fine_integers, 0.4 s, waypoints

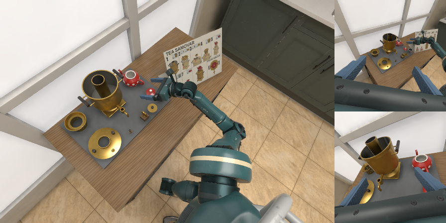R 347 -549 257, 90 -13 -43, -22 -96 -19, 110. L 378 44 571, 29 -83 -48, -96 -26 -12, 110. Base. Camera 240 -121 971, -1 -41 -91, -98 -16 8
34676,-54857,25708,-25836,4549,-16638,11000,37773,4431,57149,17914,-14716,11760,11000,0,0,0

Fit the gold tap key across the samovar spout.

29497,-58056,25004,-27374,4128,-17860,11000,37777,4430,57157,17918,-14715,11762,11000,0,-1,0
